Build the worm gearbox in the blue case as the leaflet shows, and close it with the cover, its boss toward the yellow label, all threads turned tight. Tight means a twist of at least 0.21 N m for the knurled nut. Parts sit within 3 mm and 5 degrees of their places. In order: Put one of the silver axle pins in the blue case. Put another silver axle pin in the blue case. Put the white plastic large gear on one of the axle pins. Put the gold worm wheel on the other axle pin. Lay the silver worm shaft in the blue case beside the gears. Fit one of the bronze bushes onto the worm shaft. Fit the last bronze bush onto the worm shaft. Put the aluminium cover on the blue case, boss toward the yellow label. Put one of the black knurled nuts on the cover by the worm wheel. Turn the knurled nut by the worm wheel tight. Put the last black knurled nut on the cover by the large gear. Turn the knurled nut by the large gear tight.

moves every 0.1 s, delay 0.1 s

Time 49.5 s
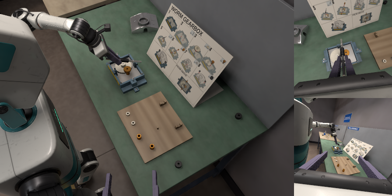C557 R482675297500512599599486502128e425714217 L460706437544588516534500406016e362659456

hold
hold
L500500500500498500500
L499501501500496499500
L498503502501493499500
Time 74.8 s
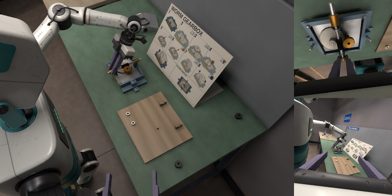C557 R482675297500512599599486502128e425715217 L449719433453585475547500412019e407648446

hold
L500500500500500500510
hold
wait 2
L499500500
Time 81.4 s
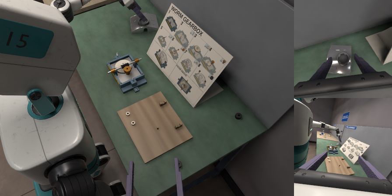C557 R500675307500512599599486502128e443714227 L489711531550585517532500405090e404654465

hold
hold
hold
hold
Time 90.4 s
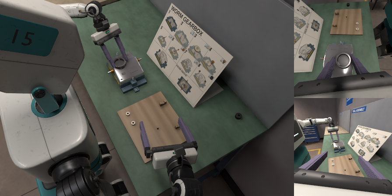C557 R506680343479537590597516516128e488709238 L461711439535584459423500436063e362659462

R511511518487506501500e527475505
R514511515487508501500e524473503
R517512512487511500500e522471502
R520512508487512499500e519469500
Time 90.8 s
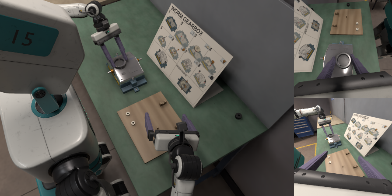C557 R511685351487555583598520502128e501698241 L461711439535585459423500436063e362659462

R524511503488514498500e515469498
R528510499489515498500e512470497
R529508496491516498500e508471494
R531506492492517497500e505471493
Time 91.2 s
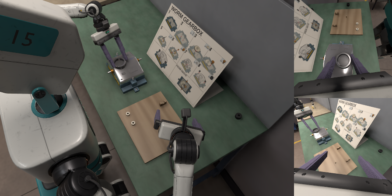C557 R522689352505569572596516478128e508685241 L461711439535584459423500436063e362659462

R532505489493517496500e503473493
R533503486495517496500e500476492
R532501484496517497500e499478493
R531499483497517497500e498480493
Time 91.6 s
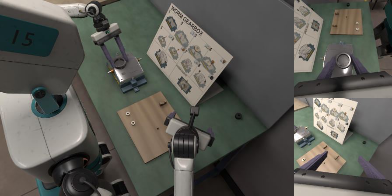C557 R536691347526575561588508452128e510673238 L461711439535584459423500436063e362659462

R529498482498516496500e496481492
R527497481499514497500e495484492
R524497482499513497500e496489493
R521496483500512497500e496490495
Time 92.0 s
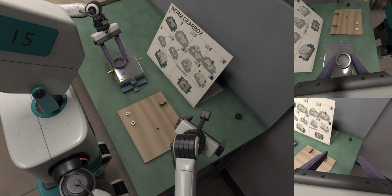C557 R549690338543575551574503433128e508664234 L461711439535584459423500436063e362659462

R518496484500511497500e496490494
R515497486500509498500e497493495
R512498489500507498500e498496496
R510498491501506499500e498497497
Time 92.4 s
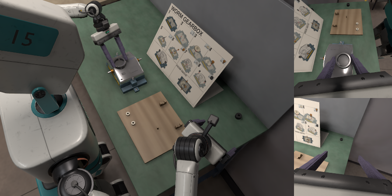C557 R557689332553573543563500423128e506661232 L461711439535584459423500436063e362659462

R507498494501504499500e497496497 Le500500500
R504499496
hold
hold
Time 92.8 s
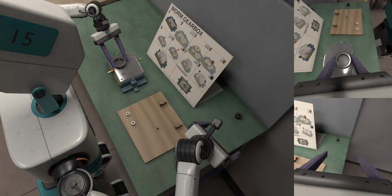C557 R559688329556572542559500420128e505659231 L461711439535584459423500436063e362659462

hold
L500502500500500500517
hold
hold
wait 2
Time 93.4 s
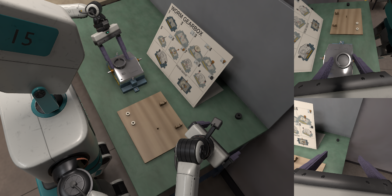C557 R559688330556572542559500420128e505659231 L461712439535584459423500436080e362659462

hold
R502502503500501500460 L500495500
R507505508499501501460 L500487500
R513509516498500502460 L499479503502498502463
R520513524498500502500 L498474508504495506500
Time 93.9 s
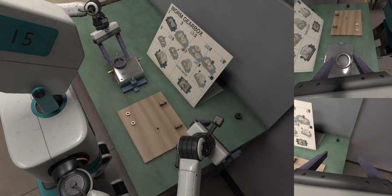C557 R561690332555573540559500419128e507660233 L461708439535585460424500435080e362658462

R525517529498501503500 L496478512506492509500
R527519532498501503460 L494488515508490510500
R528519534498501503460 L493496517509489511500
R529519534498501503500e518502541 L493499517509489512500e514489503
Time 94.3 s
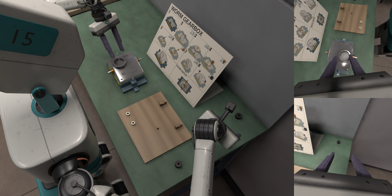C557 R572698345552577537558500419061e517662247 L458700445527592473433498426043e366656463

R529519534498500503500 L493500518509489512500
R529518534498501502500 L493500518509489512500
R529519534498501502500 L492500516509490512500
R529520535498501503500 L492500515508490511500
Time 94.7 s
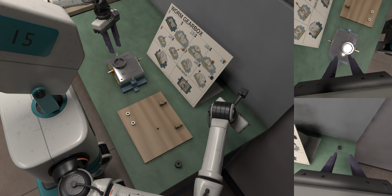C557 R585706360548581533557500418050e524663267 L455700452513599489447498415043e373651464

R528521532498501503500 L494500513507491509500
R525522529498500502500 L496500510505494507500
R519525522499500501500 L497500505503497504500
R512528514 L498500502
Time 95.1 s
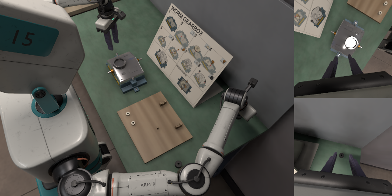C557 R596716374543585530557500418050e525665289 L453700457501600499457500410043e379648465

R507526507500501499500
R503521502
R501514500
hold
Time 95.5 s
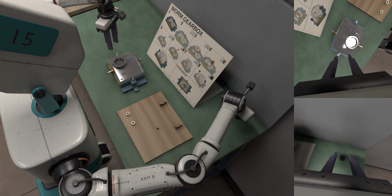C557 R599727377544585530556500417050e524669297 L453700458501600500458500409043e379648465

R500501500
R500500500
hold
R500503500
R500509500
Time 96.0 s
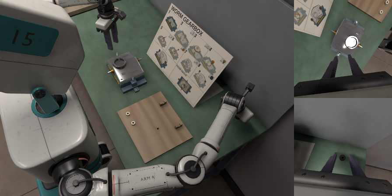C557 R599727377544585530556500417050e524670297 L453700458501600500458500409043e379648465

R500514500
R500514500
R500509500
R500504500
